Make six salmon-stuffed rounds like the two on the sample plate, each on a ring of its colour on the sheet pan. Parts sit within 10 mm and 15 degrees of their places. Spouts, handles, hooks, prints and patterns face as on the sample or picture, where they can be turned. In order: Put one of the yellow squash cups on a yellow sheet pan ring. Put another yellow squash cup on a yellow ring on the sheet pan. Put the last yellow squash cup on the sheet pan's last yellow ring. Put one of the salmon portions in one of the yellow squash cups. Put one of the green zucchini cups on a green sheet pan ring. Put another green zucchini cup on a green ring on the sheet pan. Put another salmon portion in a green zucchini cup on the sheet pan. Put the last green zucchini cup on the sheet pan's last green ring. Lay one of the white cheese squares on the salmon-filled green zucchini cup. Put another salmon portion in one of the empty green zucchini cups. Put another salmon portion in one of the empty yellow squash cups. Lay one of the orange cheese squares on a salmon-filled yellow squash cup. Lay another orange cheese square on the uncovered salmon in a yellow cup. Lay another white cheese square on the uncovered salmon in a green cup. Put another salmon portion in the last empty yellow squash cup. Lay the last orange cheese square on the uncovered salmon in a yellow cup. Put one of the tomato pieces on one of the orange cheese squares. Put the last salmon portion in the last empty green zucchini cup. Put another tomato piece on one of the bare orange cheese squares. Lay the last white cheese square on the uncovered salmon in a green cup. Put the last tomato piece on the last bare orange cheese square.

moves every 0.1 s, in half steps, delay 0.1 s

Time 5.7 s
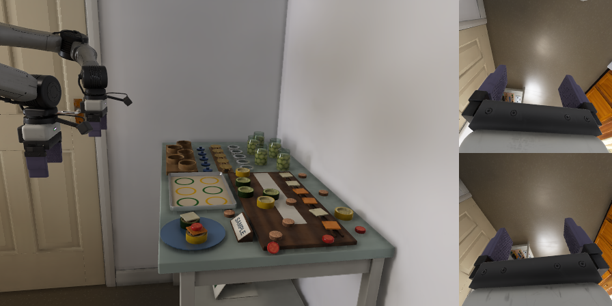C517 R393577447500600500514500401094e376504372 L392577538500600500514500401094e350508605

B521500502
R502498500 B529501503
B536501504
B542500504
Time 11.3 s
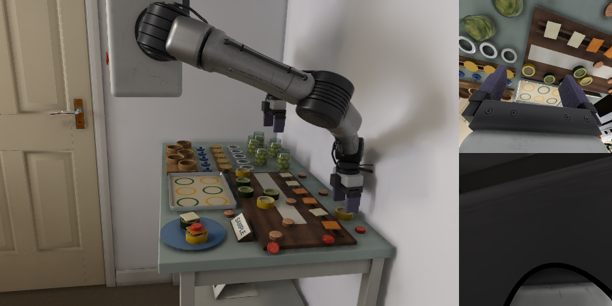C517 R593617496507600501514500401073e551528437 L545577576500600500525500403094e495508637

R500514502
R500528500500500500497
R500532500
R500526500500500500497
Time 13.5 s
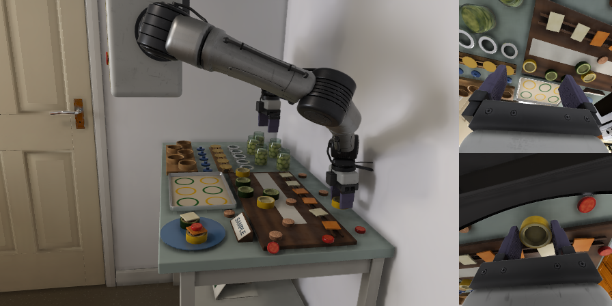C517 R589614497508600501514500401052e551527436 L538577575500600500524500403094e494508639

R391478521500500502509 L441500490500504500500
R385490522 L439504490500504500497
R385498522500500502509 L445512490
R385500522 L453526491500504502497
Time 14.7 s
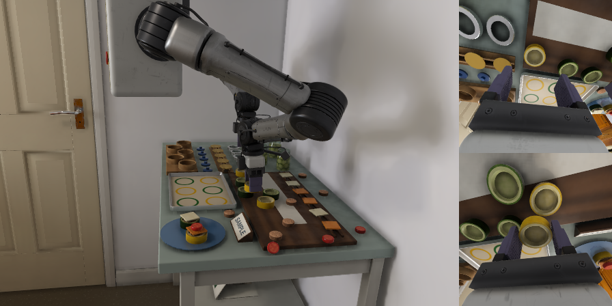C517 R520609509507600501514500401054e548535437 L518598571500600500517500401077e487521641

R389510521 L498558502
R397516519 L498554498500502500497
R422526514 L498546500500502500500
R451532509 L500534500500502500497
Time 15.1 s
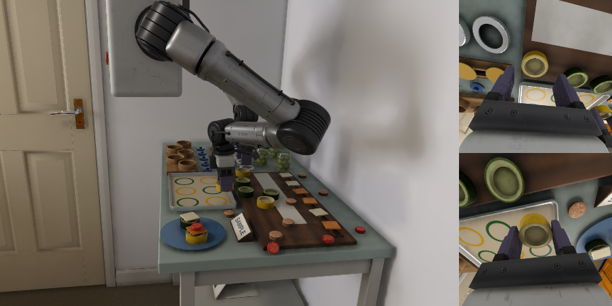C517 R498612513507600501514500401054e543546448 L518610571499600500515500401071e488526638

R477522504 L502518500
hold
R500500500
hold
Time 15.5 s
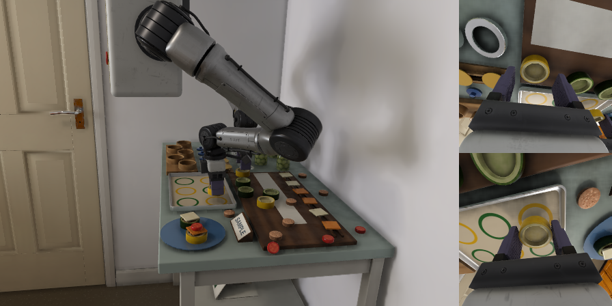C517 R493615514507600501514500401054e540551452 L518613571499600500515500401068e488529637

R500504500 L500502500500500500497
R502514500 L500514502498500498496
R504526500 L500528502
R502530500500500498500 L498532502500500500497
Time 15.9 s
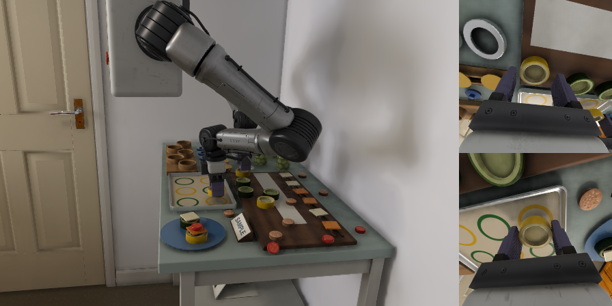C517 R494617514507600501514500401054e540552452 L518615571500600499515499401064e488529637

R500528500 L500526500
R500520500 L502520500
R500512502 L500514502
R500506500 L500506500
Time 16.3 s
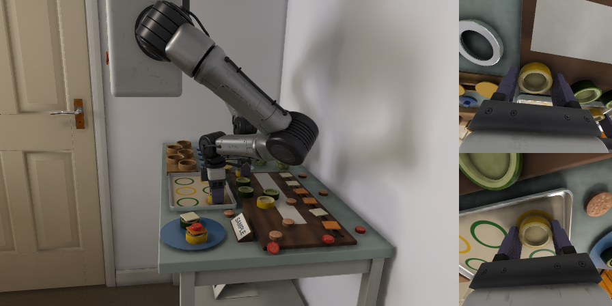C517 R494622514507600501514500401054e538554452 L518620571500600500515500401061e488532635

hold
hold
R500500500500500500511 L500500500500500500497
L500500500500500500496
hold
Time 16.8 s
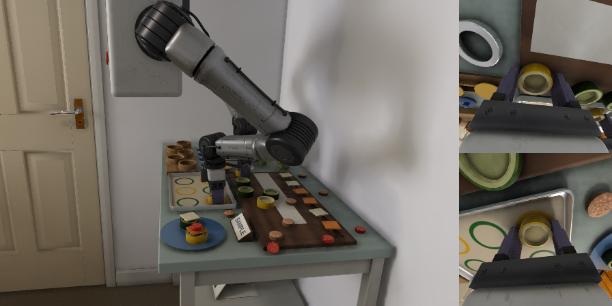C517 R494623514507600501514500401054e538554452 L518621571500600500515500401061e488533635

hold
L500500500500500500497
hold
R500498500 L500498500
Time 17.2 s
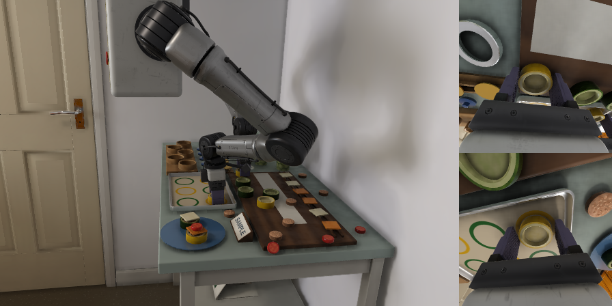C517 R494623514507600501514500401065e538554452 L518621571500600500515500401055e488533635

R502486500 L500488500
R504470498500498500500 L498474500
R515452495500492502500 L488458497500500500497
R531444493500486504503 L473452491500500500496
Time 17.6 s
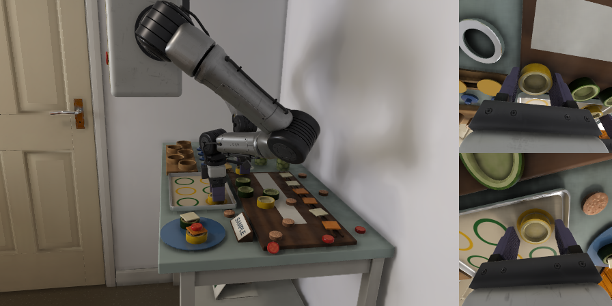C517 R494619514507600501515500401065e539553452 L518617571500600500515500401054e488532636

R560450486500480504500 L450460479500500500509
R585464479498476504500 L431472471500500500497
R599480472498474504500 L415488467500500500496
R603492473498474504500 L411498467500500500509e488524497
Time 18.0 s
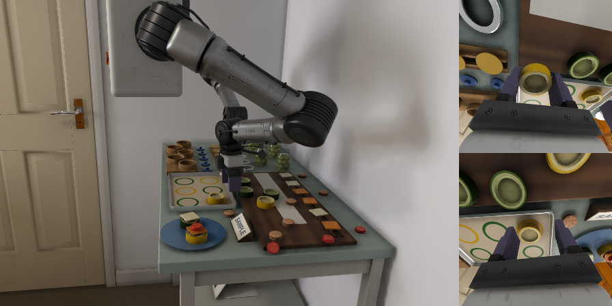C517 R508610511504600501530499405065e546541446 L506610567501600500515500401053e485530639

R603502473497474506500 L411508467
R597508474498474504500 L421516470500500502509
R579516480500478504500 L440528478500500502497
R552522485500484502500e505482492 L463532486500500500509
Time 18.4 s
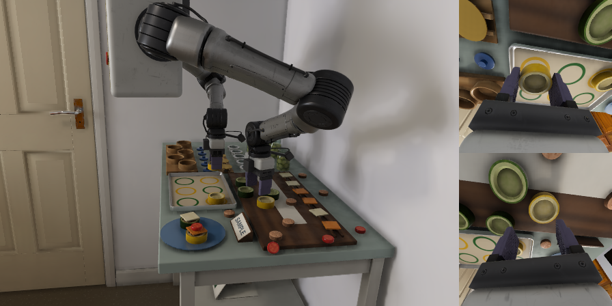C517 R528610506501600500547500412068e551528437 L489612561500600500515500401053e482536637

R527516493 L483522494500500500500
L496508500
R502500502500500500500
hold
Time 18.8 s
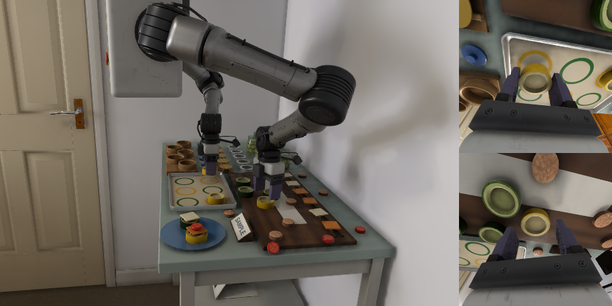C517 R533613504500600500551500414068e551526436 L486616559500600500515500401053e481541636

R500500500
hold
L500500500
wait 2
R500514500500500500497 L500514500
R498528500500500500496 L498528500
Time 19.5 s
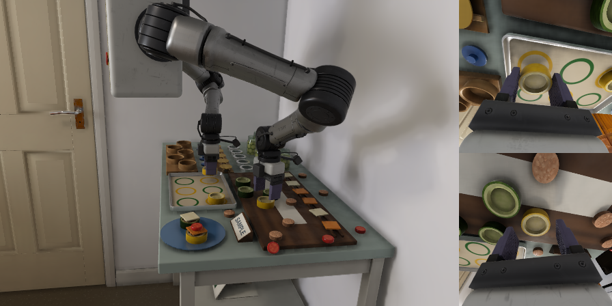C517 R533613504500600500551500414068e551526436 L486616559500600500515500401053e481541636

R498534500 L498532500
R498528500 L498526500
R502520498 L500520502
R500514498500500500497 L500514500
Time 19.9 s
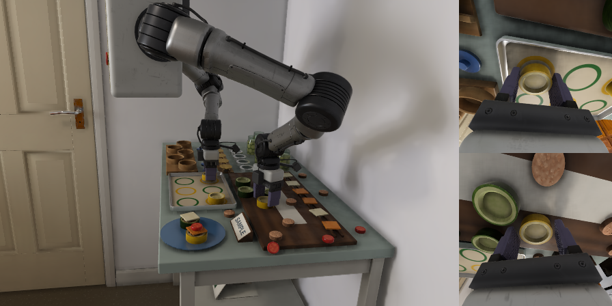C517 R533619504500600500551500414064e550529437 L486622560500600500515500401053e480543635

hold
hold
hold
R500500500500500500497 L500500502500500500512
